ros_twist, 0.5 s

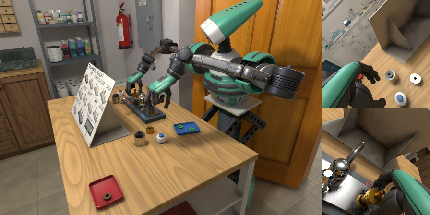R 486 -279 67, 0 1 -100, 100 -5 0, 30, tips 14 23 124, 24 69 125, 6 68 125, -10 40 64, -21 39 57. L 555 148 172, 0 0 -100, -97 26 0, 40, tips 15 -19 124, 24 -74 125, 7 -74 125, -10 -40 66, -21 -39 59. Base. Camera 904 801 519, -43 -79 -43, -87 49 -3

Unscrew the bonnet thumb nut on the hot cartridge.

right_twist: {linear: {x: 0.000, y: 0.000, z: 0.001}, angular: {x: 0.00, y: 0.00, z: 0.76}}
right_gripper: {position: 0.015}
right_thumb: {thumb_x: -0.001, thumb_y: 0.003, thumb_z: 0.000}
right_index: {index_x: -0.002, index_y: -0.006, index_z: -0.001}
right_middle: {middle_x: 0.000, middle_y: -0.003, middle_z: 0.001}
right_ring: {ring_x: 0.000, ring_y: 0.000, ring_z: -0.008}
right_little: {little_x: 0.000, little_y: 0.000, little_z: -0.008}
left_twist: {linear: {x: 0.000, y: 0.000, z: 0.000}, angular: {x: 0.00, y: 0.00, z: 0.00}}
left_gripper: {position: 0.040}
left_thumb: {thumb_x: 0.000, thumb_y: 0.000, thumb_z: 0.000}
left_index: {index_x: 0.000, index_y: 0.000, index_z: 0.000}
left_middle: {middle_x: 0.000, middle_y: 0.000, middle_z: 0.000}
left_ring: {ring_x: 0.000, ring_y: 0.000, ring_z: 0.000}
left_little: {little_x: 0.000, little_y: 0.000, little_z: 0.000}
cmd_vel: {linear: {x: 0.000, y: 0.000}, angular: {z: 0.000}}
